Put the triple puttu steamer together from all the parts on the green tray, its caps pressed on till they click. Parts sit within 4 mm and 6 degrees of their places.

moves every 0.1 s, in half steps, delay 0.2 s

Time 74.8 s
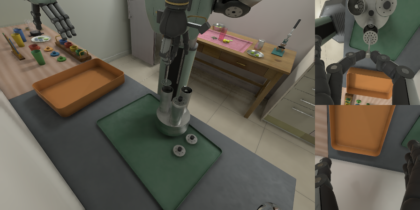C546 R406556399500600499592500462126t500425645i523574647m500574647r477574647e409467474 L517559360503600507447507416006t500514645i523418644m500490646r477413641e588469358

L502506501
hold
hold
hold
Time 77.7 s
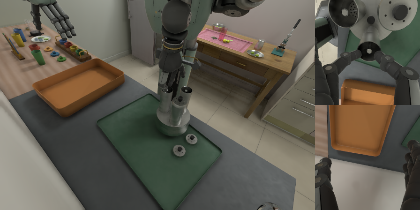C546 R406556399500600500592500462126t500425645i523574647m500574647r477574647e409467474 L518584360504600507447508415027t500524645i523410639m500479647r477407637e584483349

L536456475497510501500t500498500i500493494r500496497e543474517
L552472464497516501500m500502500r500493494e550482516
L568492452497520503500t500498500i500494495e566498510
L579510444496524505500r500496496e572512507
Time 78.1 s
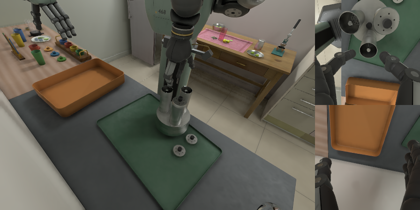C546 R406556399500600499592500462126t500425645i523574647m500574647r477574647e409467474 L524574356504600505442507418040t500530645i523403634m500472647r477403634e591477353

L579526442496524505500i500496497r500499499
L576540445494522504500
L563556454495520502500i500499499
L549570465497516501500
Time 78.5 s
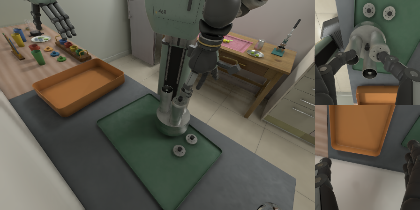C546 R406556399500600499592500462126t500425645i523574647m500574647r477574647e409467474 L540578343501600502429502430038t500529645i523398630m500473647r477398629e607479355

L530584478497510501500e520562476
L516592490497504501500
L508600497e494570471
L503600499i500498498e491576472
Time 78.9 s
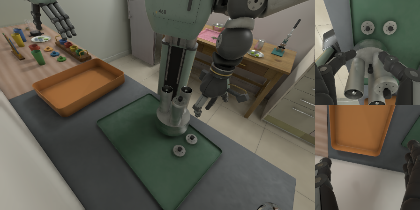C546 R406556399500600499592500462126t500425645i523574647m500574647r477574647e409467474 L549595336500600501422500438038t500529645i523399630m500473647r477397629e615490352

L501598503e489574475
L501588503e493570481
L501570503e491558487
L502546501
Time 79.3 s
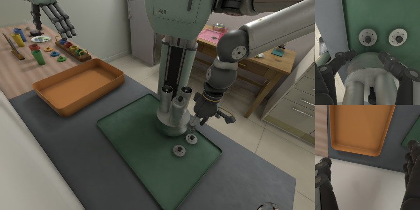C546 R406556399500600499592500462126t500425645i523574647m500574647r477574647e409467474 L550617336500600500422500438038t500529645i523399631m500473647r477397629e614505346

L501524503
hold
hold
hold
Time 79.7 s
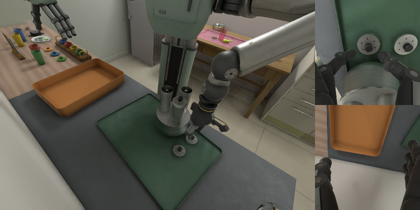C546 R406556399500600499592500462126t500425645i523574647m500574647r477574647e410467474 L550626336500600500422500438038t500529645i523399631m500473647r477397629e612514344

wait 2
L500510500t500497500i500498498m500503500
L500522500t500493500m500507500
L500528500t500490500m500510500
L500526500t500489500i500498498m500511500e497524497
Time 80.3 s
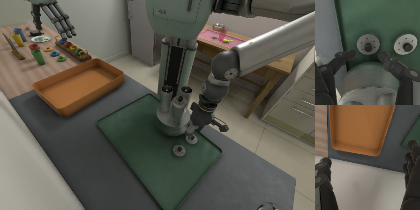C546 R406556399500600499592500462126t500425645i523574647m500574647r477574647e410467474 L550627336500600500422500438037t500528645i523399631m500473647r477397629e612515344

L501518503t500498499m500503499e503528499
L501510503t500493498i500500499m500511496r500503502e504522500
Lt500498500i500498498m500502500r500500499
L502498501t500497501i500497497m500502501r500499499
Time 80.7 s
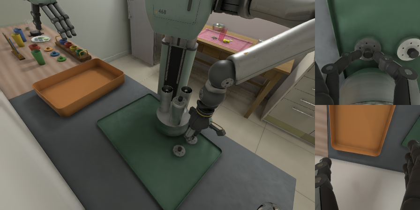C546 R406556399500600499592500462126t500425645i523574647m500574647r477574647e409467474 L550632336500600500422500438018t500519645i523400631m500484646r477397629e612520343

L502500501500502500500t500498499i500496497m500503499r500499499
L502496501t500492497i500499499m500513494r500502502
L501484503t500487494i500503503m500521490r500506505
L501464503i500506505r500506505
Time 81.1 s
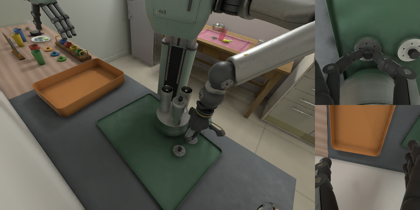C546 R406556399500600499592500462126t500425645i523574647m500574647r477574647e409467474 L550633336500600500421500438014t500517645i523401632m500486646r477398629e612521343

L502438501t500486494i500506505m500520491r500506505
L502416501i500506505r500506505
L501402503i500506504r500507505e510442511
L501398503r500507504e507432514
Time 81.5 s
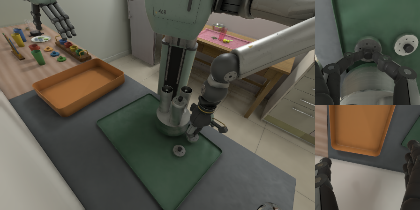C546 R406556399500600500592500462126t500425645i523574647m500574647r477574647e409467474 L550625336500600500421500438011t500516644i523405635m500488645r477404634e614517344

L501396503i500503502r500507504
L500396504i500505503r500507504e507442519
L496398514r500507504e501428522
L489400524i500503502r500507504e495426524
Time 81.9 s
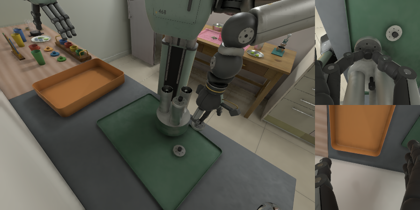C546 R406556399500600500592500462126t500425645i523574647m500574647r477574647e409467474 L550602336500600500421500438011t500516644i523411640m500488645r477412640e618504348

L481416542i500503501r500507503e487430525
L473432558e480432524
L468450571
L465468576i500504502
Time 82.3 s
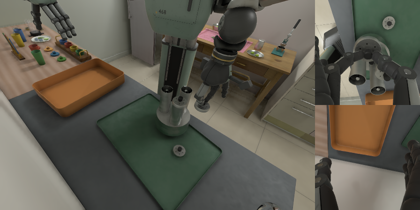C546 R406556399500600500592500462126t500425645i523574647m500574647r477574647e410467474 L547581341500600500421499438011t500516644i523415642m500488645r477420644e617488354

L468486571
L475502555
L487518534
L495528515
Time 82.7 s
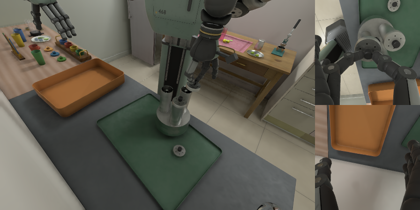C546 R406556399500600499592500462126t500425645i523574647m500574647r477574647e410467474 L540574356500600499421500438011t500516644i523419644m500488645r477423645e611480356

L500520504
hold
hold
hold
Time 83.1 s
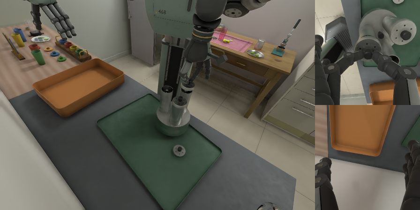C546 R406556399500600500592500462126t500425645i523574647m500574647r477574647e410467474 L537578361500600500421500438011t500516644i523421645m500488645r477423645e607481353

L502508501
L502518501502500501500
L502524501e490508493
L502524501
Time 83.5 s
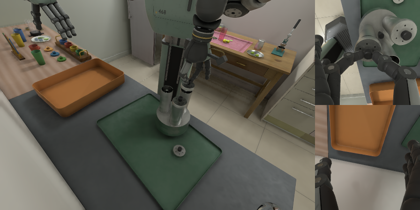C546 R406556399500600499592500462126t500425645i523574647m500574647r477574647e410467474 L538579361500600500421500438011t500516644i523421645m500488645r477423645e607482353

L502522501
L503518503
L504516502
L504522502
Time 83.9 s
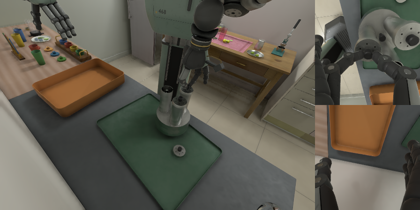C546 R406556399500600499592500462126t500425645i523574647m500574647r477574647e409467474 L537584361500600501421500438011t500516644i523421645m500488645r477423645e606484351

L504526502501498498500
L504528502
hold
hold
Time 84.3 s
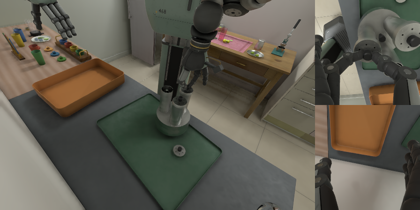C546 R406556400500600499592500462126t500425645i523574647m500574647r477574647e409467473 L537586361499600500422500438010t500515643i523421645m500487644r477423645e605485351

hold
L505518502t500494498i500501500m500511497
L505510502t500500501i500501500m500501500
L505508502t500501500i500499500m500500501
L505504502i500499500
L505502502t500501500m500500501
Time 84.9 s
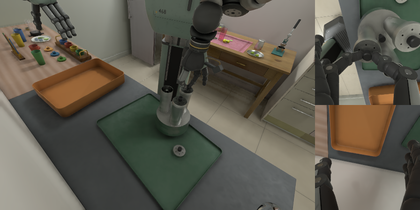C546 R406556399500600499592500462126t500425645i523574647m500574647r477574647e409467473 L537586361500600500422500438011t500515642i523422645m500486643r477423645e605485351

L505498502t500502500i500499499m500499500r500498499
L505496504t500506501i500497499m500495500r500497499
L503492503t500511502i500487493m500490501r500486493
L502478501t500511502i500484490m500490502r500483491
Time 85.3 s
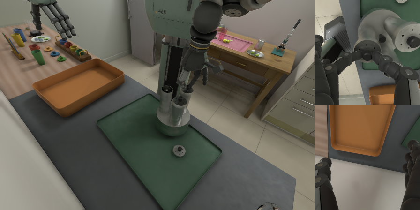C546 R406556399500600499592500462126t500425645i523574647m500574647r477574647e409467474 L537585361500600501422501438014t500517642i523420645m500484644r477423645e606485351

L501466498t500507502i500486490r500484490
L502462492502502501500t500504501r500489492
L501462478503504503500i500494495r500495496
L500472452506506507500r500493494e522498510
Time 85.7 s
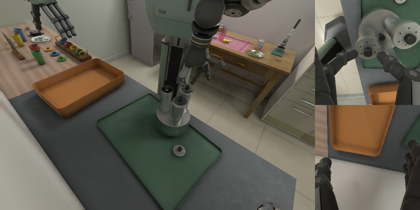C546 R406556399500600500592500462126t500425645i523574647m500574647r477574647e409467474 L537581360500600501422501438034t500527644i523407637m500475646r477405636e607483352

L498484427511508509500r500496496
L497500411513512510500r500497497
L496512403515512511500i500496497
L496524403515512511500
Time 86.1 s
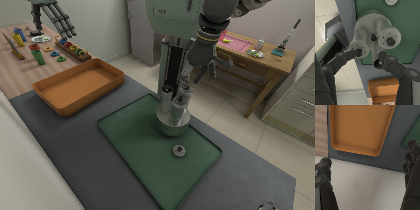C546 R406556399500600499592500462126t500425645i523574647m500574647r477574647e410467474 L537575350496600506419500441036t500528645i523404635m500474646r477399631e612483354

L497538411513512510500i500496497e466524478
L496552428510510507500i500496496
L498564446506506505500
L500580467503504503500i500496497
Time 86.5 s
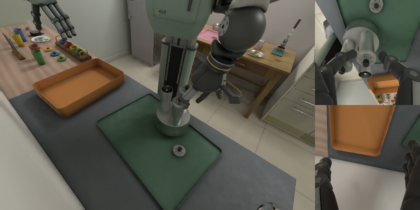C546 R406556399500600499592500462126t500425645i523574647m500574647r477574647e410467474 L535581330489598519414500449036t500528645i523401632m500474646r477398629e608488350

L500592485501502503500i500497498
L500600496i500496497e487570476
L500598500i500499499e489572480
L501596503
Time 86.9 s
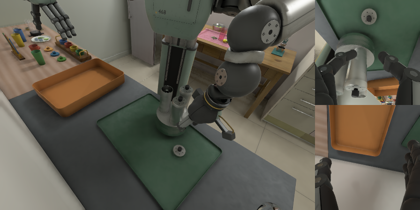C546 R406556399500600499592500462126t500425645i523574647m500574647r477574647e410467474 L535598321487596524412500452036t500528645i523398630m500474646r477398629e602498345

L501584503
L501568503
L502546501
L502520501
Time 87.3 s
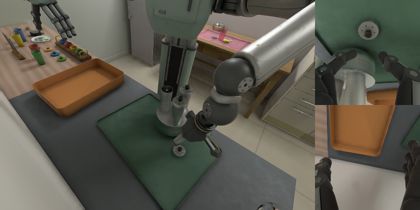C546 R406556399500600499592500462126t500425645i523574647m500574647r477574647e410467474 L535619321487596524412500452036t500528645i523398629m500474646r477398629e599512341

L501506503
hold
hold
L502498501
